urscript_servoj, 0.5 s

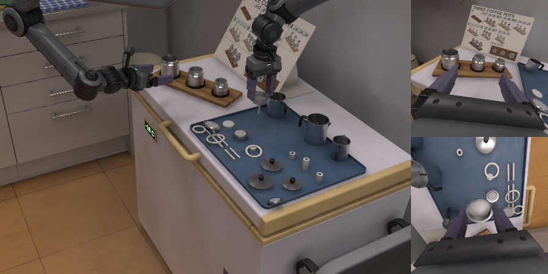R joints 46 86 -100 137 -49 -39 83, 163 -340 162, 0 0 -100, -69 72 0, 57. L joints 11 31 -109 95 71 -6 -153, 264 21 120, 84 -49 -22, -51 -86 0, 94. Torso joints 614. Base. Camera -1231 -519 951, 80 20 -57, 26 -97 3
servoj([0.8021, 1.4930, -1.7490, 2.3924, -0.8502, -0.6809, 1.4502]) # right
rq_move(100) # right
servoj([0.1945, 0.5335, -1.9075, 1.6518, 1.2434, -0.1051, -2.6643]) # left
rq_move(0) # left
set_torso([0.614])
set_base([0.000, 0.000, 0.0000])

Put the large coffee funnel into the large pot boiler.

servoj([1.0753, 0.9260, -1.7529, 2.2804, -1.3038, -0.5991, 2.1022]) # right
rq_move(119) # right
servoj([0.1958, 0.5347, -1.9083, 1.6536, 1.2425, -0.1056, -2.6643]) # left
